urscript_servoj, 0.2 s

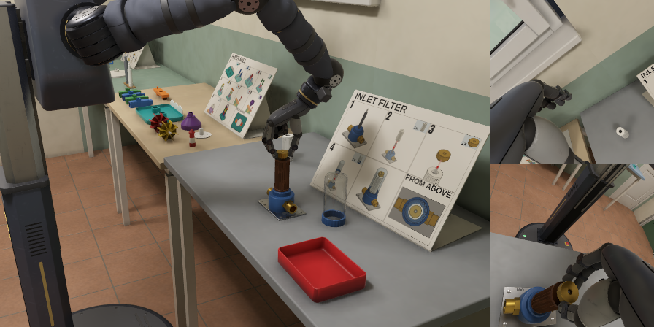R joints -66 144 21 76 -23 78 31, 468 -339 159, 0 0 -100, -85 52 0, 22, tips 14 28 124, 24 66 125, 6 64 124, -11 43 56, -22 42 51. L joints 126 -5 -81 54 -96 97 -121, 555 -93 595, 0 0 -100, -100 0 0, 96, tips 15 12 123, 21 -106 124, 4 -106 125, -13 -107 122, -28 -104 102. Torso joints 779. Camera -172 -1296 595, 45 81 -38, 87 -49 -1
servoj([-1.1563, 2.5118, 0.3709, 1.3300, -0.4070, 1.3656, 0.5366]) # right
rq_move(197) # right
set_thumb([0.014, 0.028, 0.124]) # right
set_index([0.024, 0.066, 0.125]) # right
set_middle([0.006, 0.064, 0.124]) # right
set_ring([-0.011, 0.043, 0.056]) # right
set_little([-0.022, 0.042, 0.051]) # right
servoj([2.2054, -0.0904, -1.4084, 0.9473, -1.6762, 1.6963, -2.1111]) # left
rq_move(0) # left
set_thumb([0.015, 0.012, 0.123]) # left
set_index([0.021, -0.106, 0.124]) # left
set_middle([0.004, -0.106, 0.125]) # left
set_ring([-0.013, -0.107, 0.122]) # left
set_little([-0.028, -0.104, 0.102]) # left
set_torso([0.779])

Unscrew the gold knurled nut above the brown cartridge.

servoj([-1.1502, 2.4952, 0.3634, 1.3363, -0.3808, 1.3450, 0.5761]) # right
rq_move(187) # right
set_thumb([0.014, 0.026, 0.124]) # right
set_index([0.024, 0.069, 0.125]) # right
set_middle([0.006, 0.067, 0.124]) # right
set_ring([-0.011, 0.044, 0.056]) # right
set_little([-0.021, 0.041, 0.051]) # right
servoj([2.2066, -0.0940, -1.4084, 0.9441, -1.6761, 1.6969, -2.1110]) # left
